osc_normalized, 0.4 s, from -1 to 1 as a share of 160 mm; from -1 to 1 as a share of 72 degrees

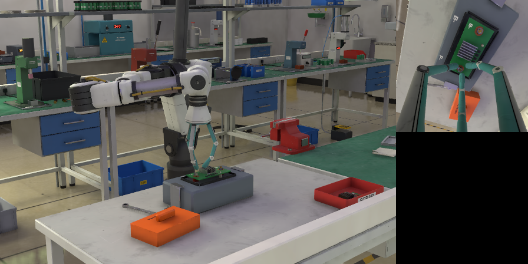R 392 -308 134, 0 0 -100, 98 -19 0, 21, tips 0 -17 199, 15 8 200, -15 8 200. Base. Camera 1605 -1598 671, -67 71 -23, 73 68 -1

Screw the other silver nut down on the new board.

[-0.007, -0.050, -0.005, 0.003, 0.002, 0.302, 0.75, 0.000, 0.000, 0.000, 0.000, 0.000, 0.000, 0.000, 0.000, 0.000, 0.000, 0.000, 0.000]
